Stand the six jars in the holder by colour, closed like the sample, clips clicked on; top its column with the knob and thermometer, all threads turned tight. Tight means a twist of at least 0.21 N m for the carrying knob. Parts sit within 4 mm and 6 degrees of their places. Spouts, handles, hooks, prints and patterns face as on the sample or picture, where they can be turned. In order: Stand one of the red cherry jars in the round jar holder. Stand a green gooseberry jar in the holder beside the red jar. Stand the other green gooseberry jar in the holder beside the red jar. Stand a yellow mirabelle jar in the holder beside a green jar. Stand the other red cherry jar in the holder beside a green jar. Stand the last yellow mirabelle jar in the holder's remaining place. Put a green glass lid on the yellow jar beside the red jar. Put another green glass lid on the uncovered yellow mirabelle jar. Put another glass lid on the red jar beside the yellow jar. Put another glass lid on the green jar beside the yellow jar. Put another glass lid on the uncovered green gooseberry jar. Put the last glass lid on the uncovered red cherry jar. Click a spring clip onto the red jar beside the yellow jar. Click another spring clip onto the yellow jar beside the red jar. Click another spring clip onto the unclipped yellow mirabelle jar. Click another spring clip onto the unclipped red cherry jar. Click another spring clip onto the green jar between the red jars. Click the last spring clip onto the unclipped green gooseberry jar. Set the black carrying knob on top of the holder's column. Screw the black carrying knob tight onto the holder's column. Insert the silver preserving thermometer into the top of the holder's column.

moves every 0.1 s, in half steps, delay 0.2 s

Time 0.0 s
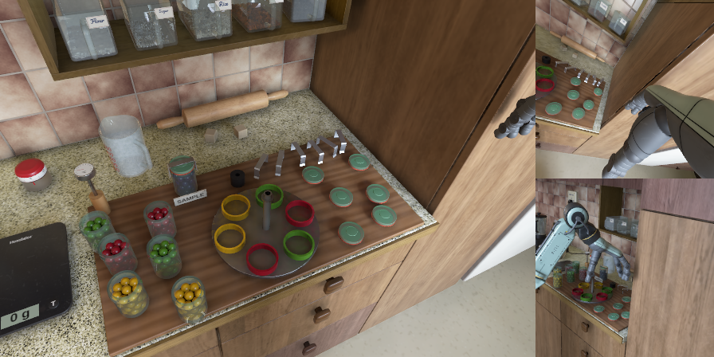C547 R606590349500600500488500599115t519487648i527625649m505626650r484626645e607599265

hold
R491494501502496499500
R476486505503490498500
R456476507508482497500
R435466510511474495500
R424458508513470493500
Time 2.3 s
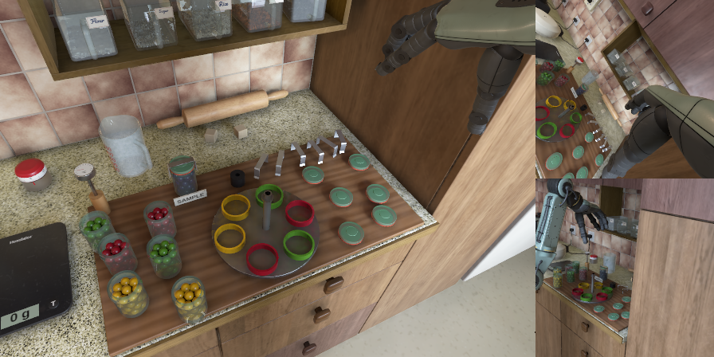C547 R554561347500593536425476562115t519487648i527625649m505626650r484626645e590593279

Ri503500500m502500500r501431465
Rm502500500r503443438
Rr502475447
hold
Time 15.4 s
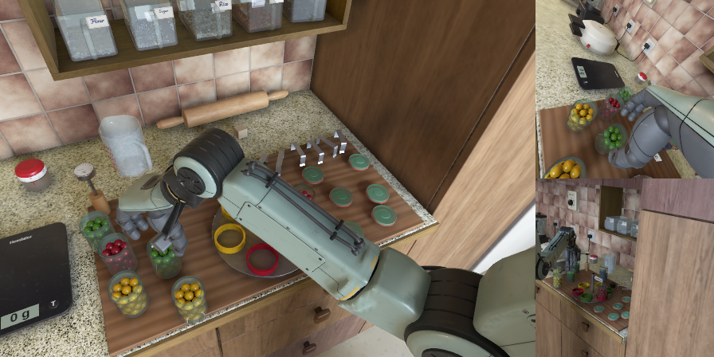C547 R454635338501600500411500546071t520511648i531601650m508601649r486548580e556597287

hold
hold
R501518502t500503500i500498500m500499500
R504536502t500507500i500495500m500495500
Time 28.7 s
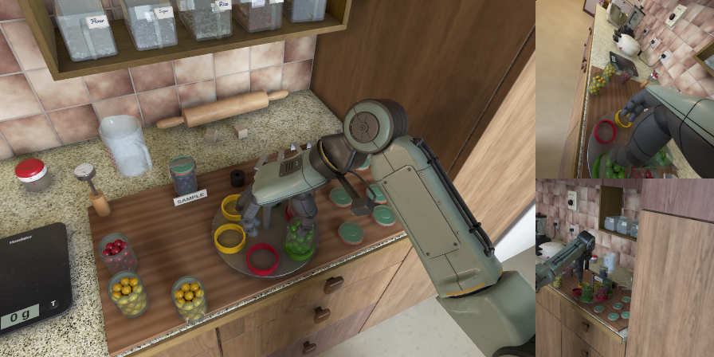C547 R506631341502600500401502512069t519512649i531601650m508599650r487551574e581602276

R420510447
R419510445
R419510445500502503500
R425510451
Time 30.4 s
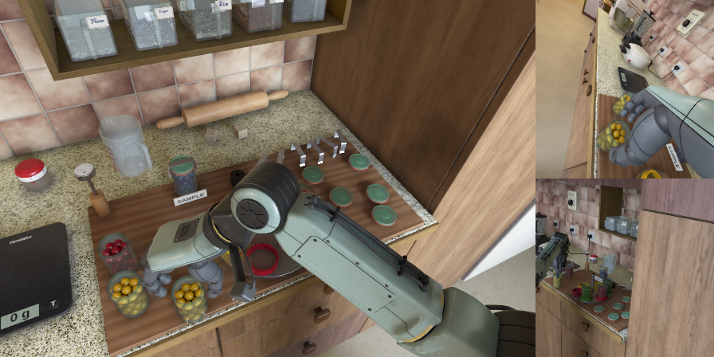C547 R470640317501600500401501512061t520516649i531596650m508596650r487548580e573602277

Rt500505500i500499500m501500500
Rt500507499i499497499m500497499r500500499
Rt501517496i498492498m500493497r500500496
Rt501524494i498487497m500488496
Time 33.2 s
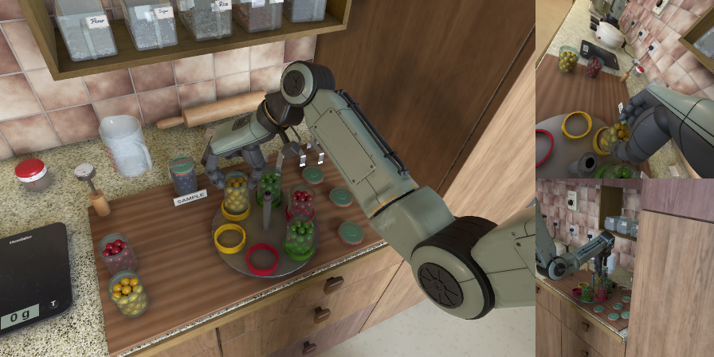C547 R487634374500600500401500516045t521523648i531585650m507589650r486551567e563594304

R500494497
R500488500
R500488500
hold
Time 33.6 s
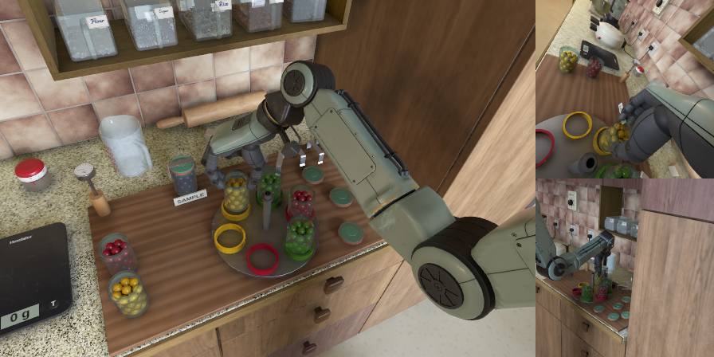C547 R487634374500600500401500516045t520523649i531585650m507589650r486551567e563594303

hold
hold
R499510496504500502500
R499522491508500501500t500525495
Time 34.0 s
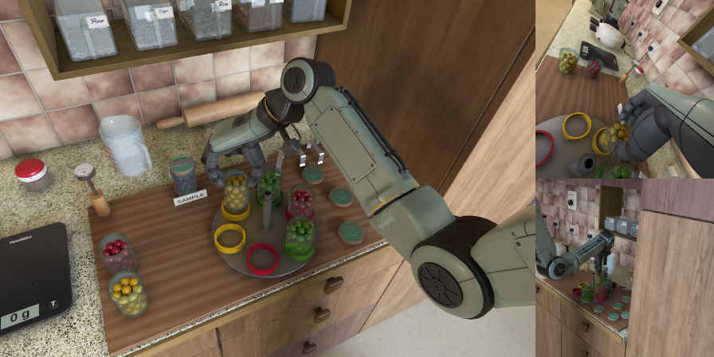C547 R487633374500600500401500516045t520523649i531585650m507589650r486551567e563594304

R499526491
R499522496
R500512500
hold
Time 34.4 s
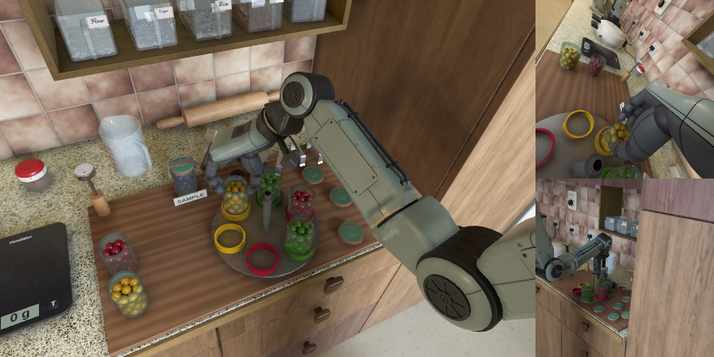C547 R486638373500600503401499516045t520523649i531585650m507589650r486551567e564596301

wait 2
R500500500t500513498i499495499m500493498
Rt501500500i500499500m500499500
Rt500499500i500501500m500501500
R500496500
R500484500t499500500i500501500m500501500
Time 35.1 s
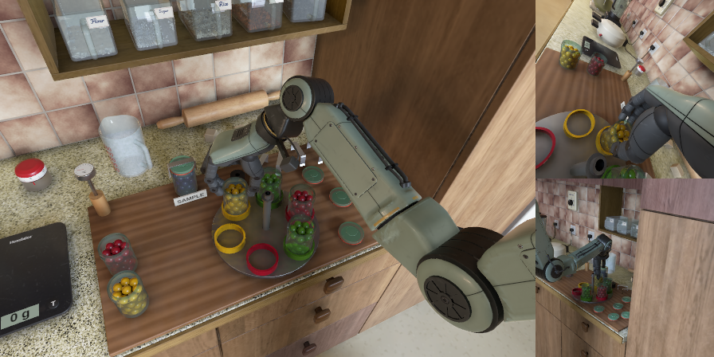C547 R486638373500600503401499516047t520522649i531586650m507589650r486551567e564596300

R496472498i500501500m500501500
R477470485t500496500i500505500m500505500r500500501
R452476468t500494500i500509500m500508500r500498506
R431488456t500491500i500511500m501509500r500499506
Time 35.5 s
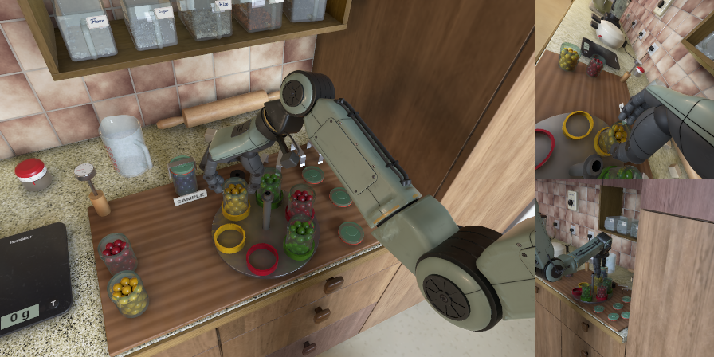C547 R486635373500600504401499516050t520521649i531587650m507591650r486551567e564596301

R419500450498500501500i499509500m501507500r500499507
R416506445m501503500r500499506
R417506447497500500500r500499505
R417504447r500499503
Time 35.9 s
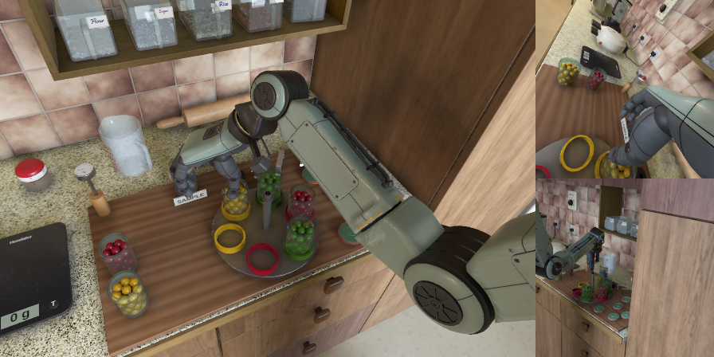C547 R472632364500600503401499516069t519512649i531599650m508601650r487550574e558595300

R417504447498500501500
R415504448r500500501
R417506447498500501500
R422504450
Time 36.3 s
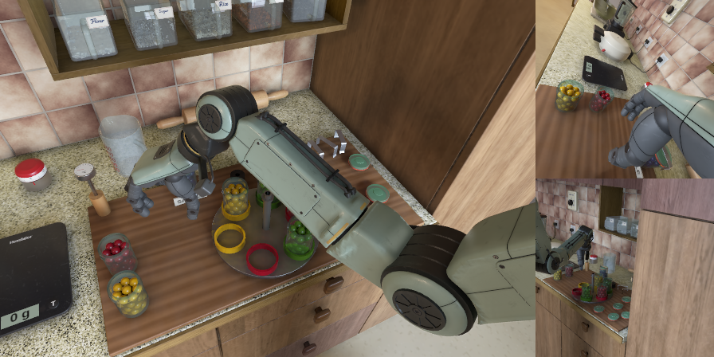C547 R454634352500600501401500516071t519511649i530601650m509602650r487548579e550592298

R431504456
R451502466
R470500479
R486500491498500501500
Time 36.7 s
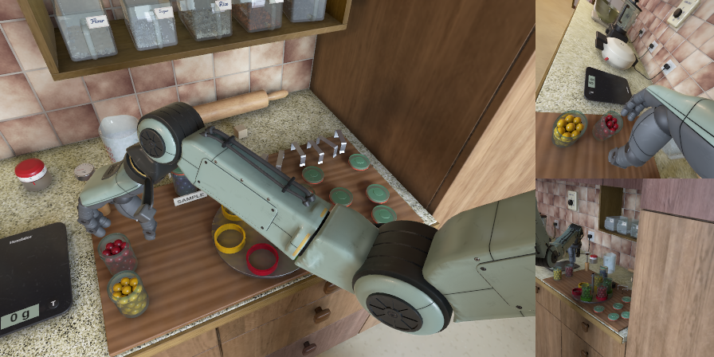C547 R437635341501600501401501516071t519511649i530601650m509602650r487549580e540588297

R494500499
hold
hold
hold
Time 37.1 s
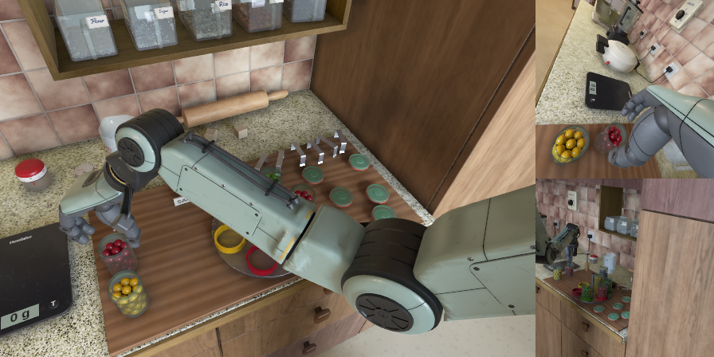C547 R432635338500600500401500516071t519511649i530601650m509602650r487549580e537587296

R502518499t500501500i500499500m500498500
R503534500t500504500i500495500m500494500
R503536500t500508500i500492500m500491500
R500526500t500510500i500490500m500490500
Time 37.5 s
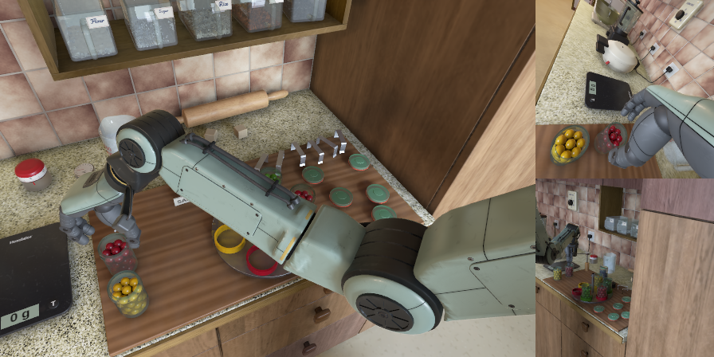C547 R432637338500600500401500516071t519511649i530601650m509601650r487549580e538587296

R500514500t500510500i500489500m500490500
Rt500510500i500489500
Rt500499499i500499499m500498499
Rt501509498i500497499m499495498r500500498
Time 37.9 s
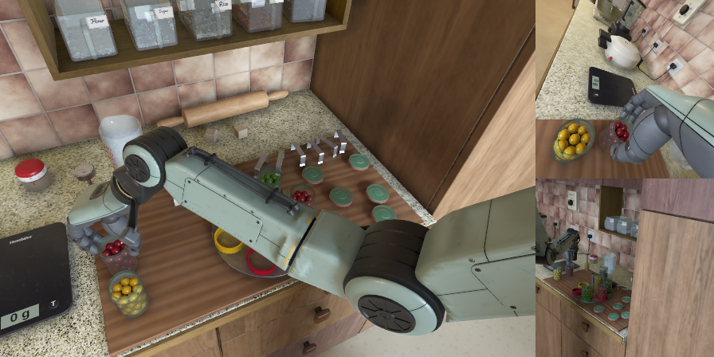C547 R433643338500600500401500516050t520521649i530590650m509590651r487549580e538588296

Rt502519496i499492498m499491497r500500496
Rt502526495i499488498m499488496
Rr500500496
R500496500t502526494i499486497m500486496r500500497
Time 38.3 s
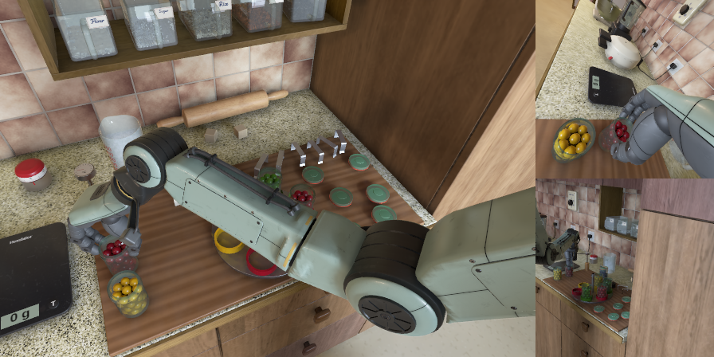C547 R433643338500600500401500516048t520521648i531588650m508588650r487549578e538588296

R507484500r500500497
R523470501r500501497
R554464503r500501497
R581466503
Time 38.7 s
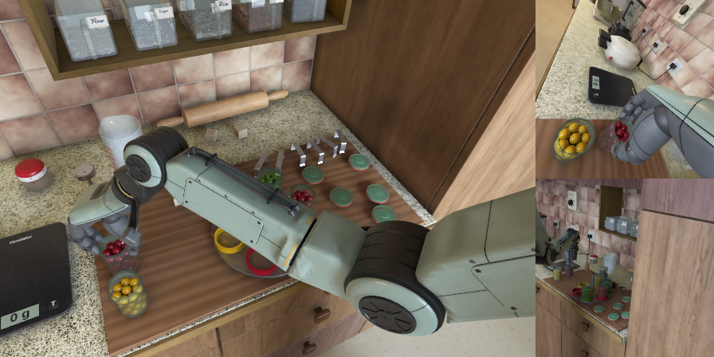C547 R433642338500600500401500516047t520522648i531588650m508588650r487549573e539588296

R597474504500502500500r500501497
R601482503
R601488503
R601492503r500501499
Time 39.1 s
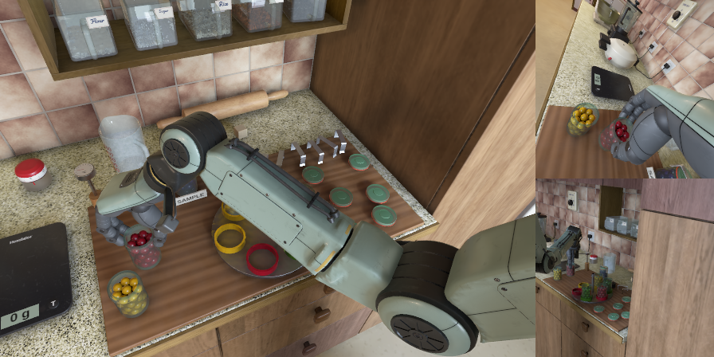C547 R449635339499600501401499517047t520522648i531588650m508588650r487550570e550594292

R602492505499500498500
R604492504499502498500
R604492504
R601494503
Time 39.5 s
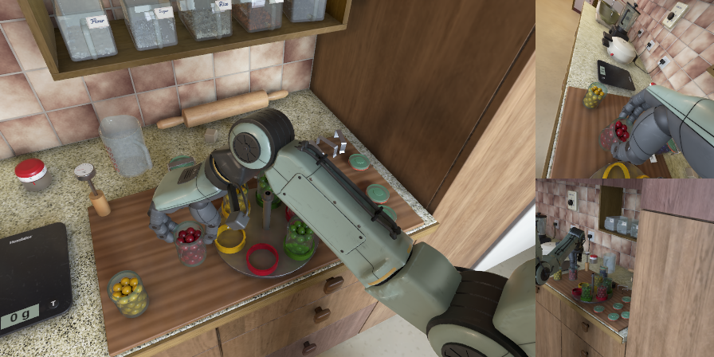C547 R471633340499600501402499517047t520522648i531588650m508588650r486551568e565599286

R594498504
R584504503
R560508504
R534512503
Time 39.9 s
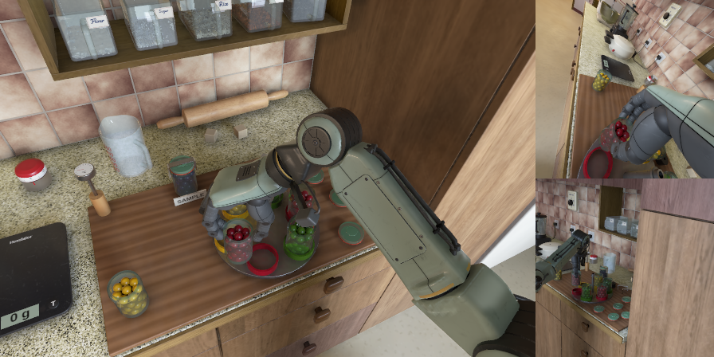C547 R493632341499600500402499518047t520522648i531588650m508588650r486551568e577602278

R516510501
hold
R500498500
R500498500500502500500
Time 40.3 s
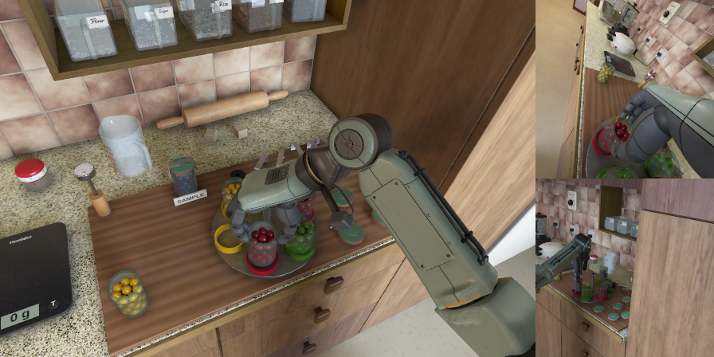C547 R502634341499600500402499518047t520522648i531588650m508588650r486551568e581602274

hold
hold
R500510500
R500522500499500498500
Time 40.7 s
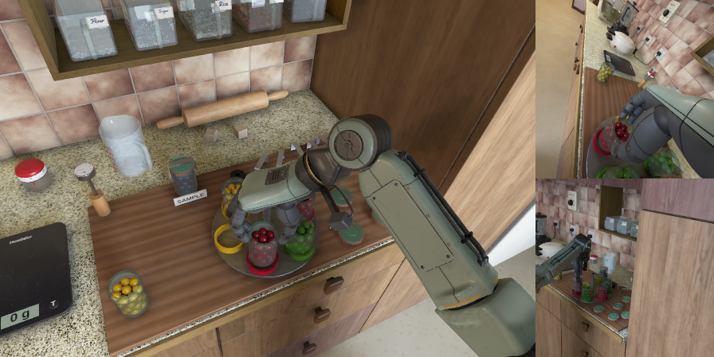C547 R502634341500600500402500519047t520522648i531588650m508588650r486551568e581602274

R500524500
R500518500
R502510499
R502502499
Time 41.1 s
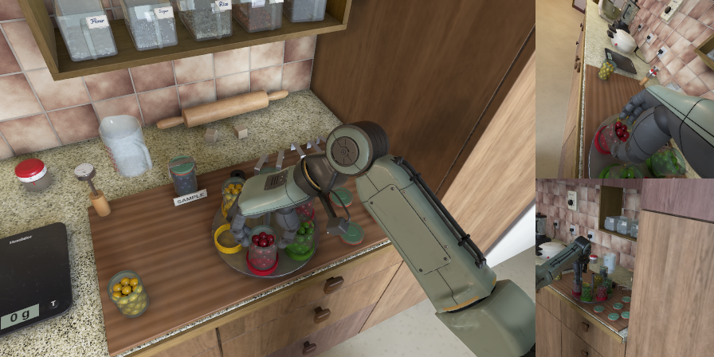C547 R502638341500600499402501519047t520522648i531588650m508588650r486551568e582602274

hold
hold
Rt501513498i499493499m500493498
Rt500499500i500499500m500499500
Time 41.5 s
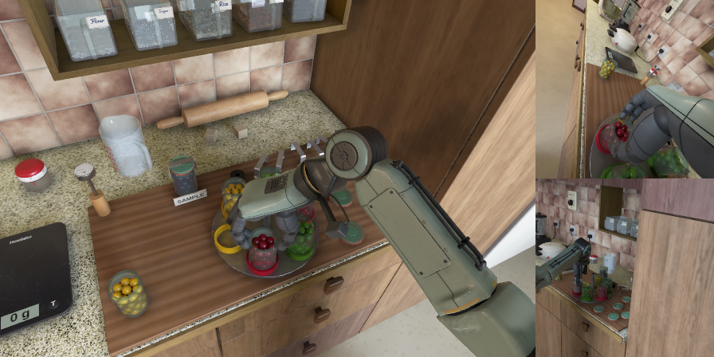C547 R502640341500600500402500519047t520522648i531588650m508588650r486551568e582602273

R500498500i500501500m500501500
R500496500
R500484500t500501500i500501500m500501500
R496470498t500500499i500501500m500501500
R474462492t500496500i500505500m500505500r500500501
R450462482t500493500i500509500m500509500r500498505
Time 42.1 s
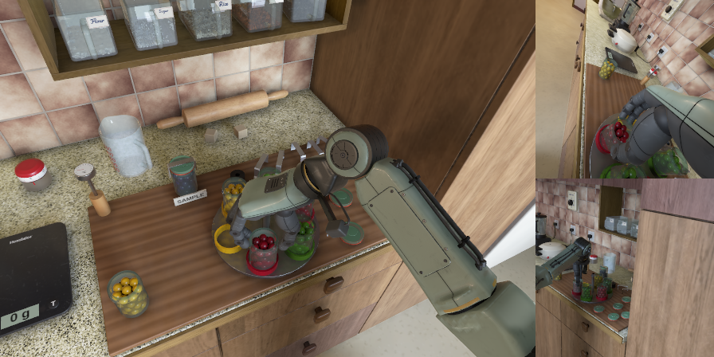C547 R502638341500600499402500519051t520519649i531589650m508590650r486551568e582602274

R426474472t500491501i500510500m500511500r500499506
R412492467t500495500i499507500m500507500r500499507
R407502464r500499506
R407506464501500502500r500499505
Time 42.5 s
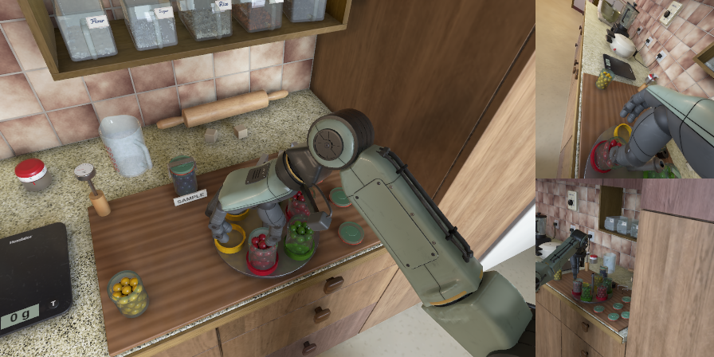C547 R492631338501600500402501519066t520513649i531598650m509598650r487550572e577602277

R407508464r500499503
R408510465
R405510465
R407510466500502503500
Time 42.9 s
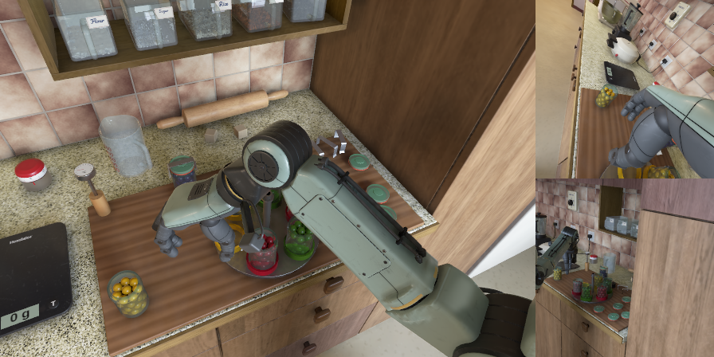C547 R472632330501600500402501519071t520511648i530601650m509601650r487549579e568601281

R415508468
R424506471
R445504478
R466504487
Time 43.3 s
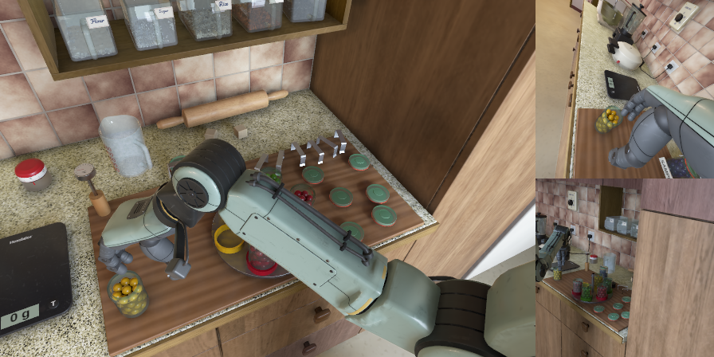C547 R452634322501600500402501520071t520511648i530601650m509601650r487548579e556598284

R485504496
R494500499
hold
hold
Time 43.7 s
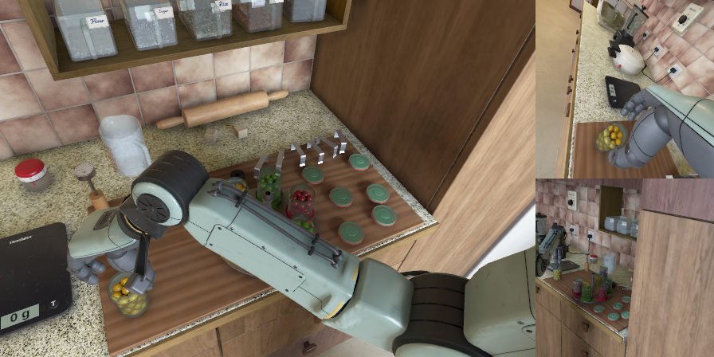C547 R443635319501600500402501520071t520511648i530601650m509601650r487548579e551596285

Rr500500501
hold
R500504500t500503500i500498500m500498500
R500520500t500506500i500495500m500494500
R502534499t500509500i500492500m500491500
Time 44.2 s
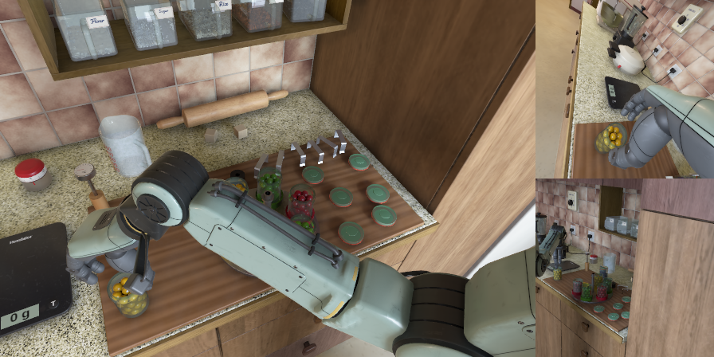C547 R443635319500600500402500520071t520511648i530601650m509601650r487548580e551596285

R503534500t500511500i500490500m500490500
R500526500t500511500i500489500m500490500
R500514500t500499500i500489500
Rt500502500i500499500m500498499r500500499
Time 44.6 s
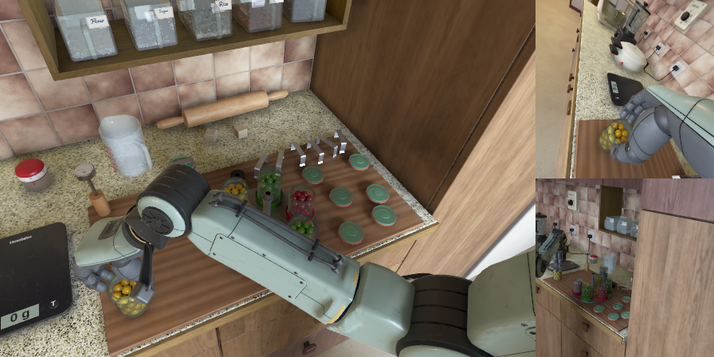C547 R443641319500600500402500520051t520521649i530591650m509591650r487548580e552596284

Rt501513498i499497499m499495498r500500497
Rt502525495i499493498m499492497r500500496
Rt502526495i499490498m499490497r500500496
Rt502527495i499488498m500487497r500500497
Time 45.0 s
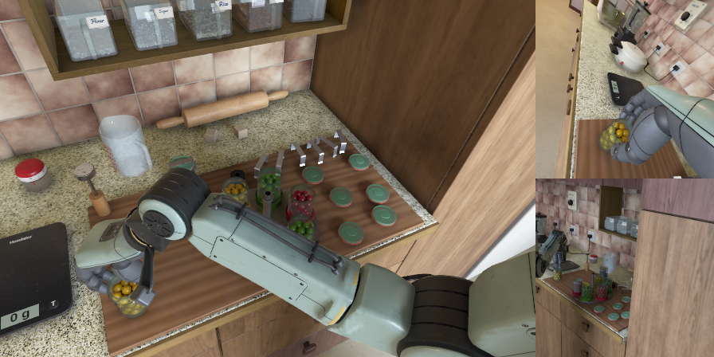C547 R443642319500600500402500520048t519521648i530588650m508588650r487548578e552596284

Ri499487498r500500497
R504502502r500500497
R514494512t502526494r500501497
R529484523r500501497
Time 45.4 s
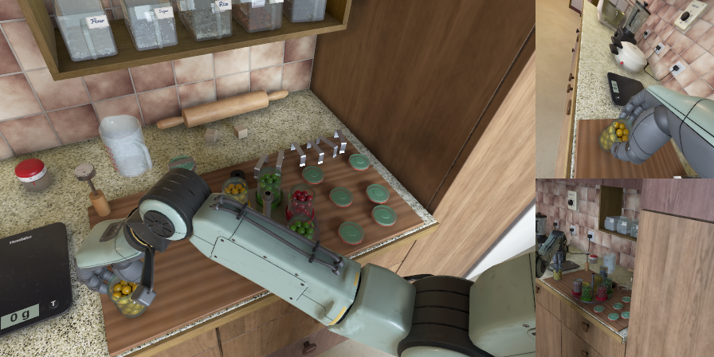C547 R443642319500600500402500520047t520523649i531588650m508588650r487549574e552596284

R553474543500498500500
R573472560r500501497
R584472568
R585476569500498500500
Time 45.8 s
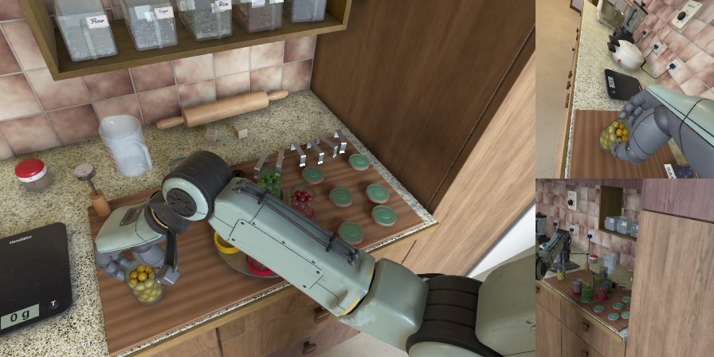C547 R451639326500600500402500519047t520523649i531588650m508589650r487550570e556597285

R583480571r500502499
R585484569
R581486567
R573492560500498497500
